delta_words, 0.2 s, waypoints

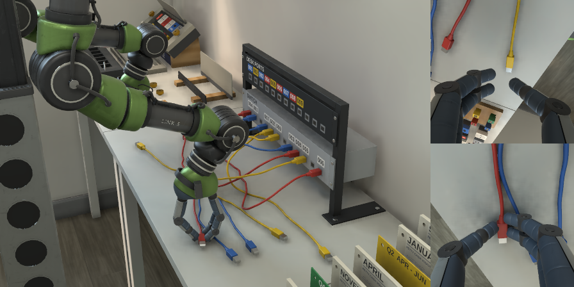R -51 710 1039, 5 99 -9, 98 -4 17, 7, tips 0 -13 145, 12 10 146, -12 12 147. L -226 642 1485, 4 97 25, -82 17 -55, 18, tips 0 18 145, 12 -17 146, -12 -17 146. Base. Camera 1527, -1 43 90, 100 3 0

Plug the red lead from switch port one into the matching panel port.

R left 1 up 17 away 1 tipaway 0 close 7t500518492i500486494m500485494 L right 0 tipaway 0 open 1t500501500i500500500m500500500 B500500500
